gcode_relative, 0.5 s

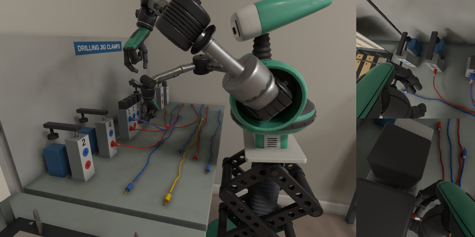R 574 -143 914, 26 34 -90, -15 -91 -39, 9, tips 13 35 124, 24 58 125, 6 59 125, -10 42 59, -22 41 53. L 481 60 1216, -15 -23 -96, -69 -67 27, 24, tips 15 -27 124, 24 -67 125, 7 -67 125, -10 -41 66, -21 -39 60. Base. Camera 138 804 1310, 24 -91 -35, -97 -25 0

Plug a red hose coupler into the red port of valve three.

T1 G91 G1 X0.0 Y0.0 Z0.0 A0.0 B0.0 C0.0 S23.0
T1 M100 (thumb) -0.2 -7.4 1.3
T1 M100 (index) 0.1 5.5 0.7
T1 M100 (middle) -0.4 5.5 0.6
T1 M100 (ring) -0.4 -0.8 4.2
T1 M100 (little) 0.3 -0.3 3.6
T2 G91 G1 X0.0 Y0.0 Z0.0 A0.0 B0.0 C0.0 S24.6
